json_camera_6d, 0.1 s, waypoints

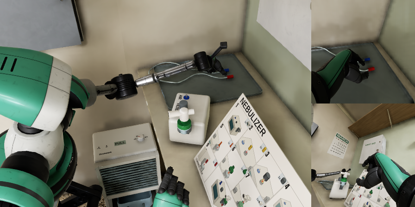R 27 190 781, 14 -42 90, 26 -86 -44, 29, tips 15 17 124, 15 77 125, 6 44 74, -10 40 66, -21 39 60. L 301 -146 1417, 68 47 57, 21 61 -76, 13, tips 15 -27 124, 15 -67 125, 6 -44 75, -10 -40 66, -21 -39 60. Base. Camera 867, -7 -77 -64
{"right": {"position": [0.027, 0.190, 0.781], "rotation": [-0.954, -0.298, 0.015, 0.261, -0.859, -0.441], "gripper": 0.029, "thumb": [0.015, 0.017, 0.124], "index": [0.015, 0.077, 0.125], "middle": [0.006, 0.044, 0.074], "ring": [-0.010, 0.040, 0.066], "little": [-0.021, 0.039, 0.060]}, "left": {"position": [0.301, -0.146, 1.417], "rotation": [0.702, -0.636, -0.319, 0.211, 0.614, -0.760], "gripper": 0.013, "thumb": [0.015, -0.027, 0.124], "index": [0.015, -0.067, 0.125], "middle": [0.006, -0.044, 0.075], "ring": [-0.010, -0.040, 0.066], "little": [-0.021, -0.039, 0.060]}, "base": [0.000, 0.000, 0.000]}

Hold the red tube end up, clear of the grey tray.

{"right": {"position": [0.027, 0.190, 0.781], "rotation": [-0.953, -0.302, 0.021, 0.261, -0.857, -0.444], "gripper": 0.028, "thumb": [0.015, 0.017, 0.124], "index": [0.015, 0.076, 0.125], "middle": [0.006, 0.044, 0.075], "ring": [-0.010, 0.041, 0.066], "little": [-0.021, 0.039, 0.060]}, "left": {"position": [0.300, -0.146, 1.416], "rotation": [0.701, -0.637, -0.321, 0.211, 0.615, -0.759], "gripper": 0.013, "thumb": [0.015, -0.027, 0.124], "index": [0.015, -0.067, 0.125], "middle": [0.006, -0.044, 0.074], "ring": [-0.010, -0.040, 0.066], "little": [-0.021, -0.039, 0.060]}, "base": [0.001, 0.000, 0.000]}
